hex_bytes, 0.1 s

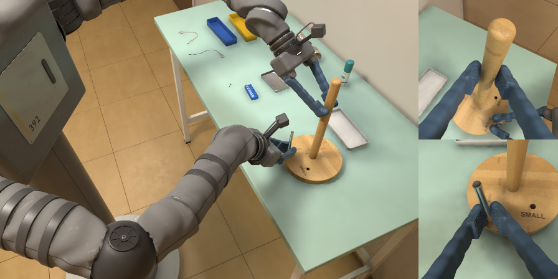R 180 730 558, 63 65 43, 56 0 -83, 7. L 247 568 558, 55 60 -58, -73 1 -69, 21. Camera 777, -4 77 64, 100 5 0

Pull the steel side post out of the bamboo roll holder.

800800800800800800DBF800800800800800800FFF
